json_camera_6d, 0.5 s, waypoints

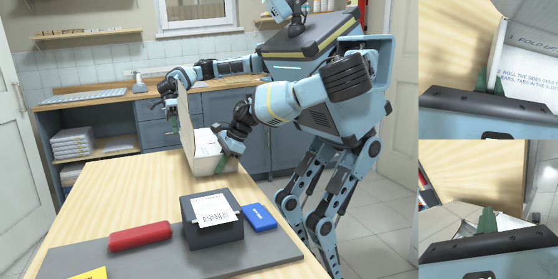R -138 -32 1214, 19 94 -30, -16 33 93, 0. L 27 96 984, -45 85 28, -25 -42 87, 9. Base. Camera 1220, -9 -95 -31
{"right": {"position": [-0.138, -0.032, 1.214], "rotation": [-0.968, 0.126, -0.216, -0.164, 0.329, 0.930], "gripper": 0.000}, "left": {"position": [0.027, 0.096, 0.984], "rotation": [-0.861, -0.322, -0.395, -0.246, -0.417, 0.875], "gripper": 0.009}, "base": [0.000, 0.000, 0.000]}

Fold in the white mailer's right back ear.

{"right": {"position": [-0.086, -0.028, 1.210], "rotation": [-0.978, -0.129, -0.164, -0.187, 0.195, 0.963], "gripper": 0.000}, "left": {"position": [0.027, 0.095, 0.984], "rotation": [-0.860, -0.322, -0.397, -0.246, -0.420, 0.874], "gripper": 0.000}, "base": [0.000, 0.000, 0.000]}
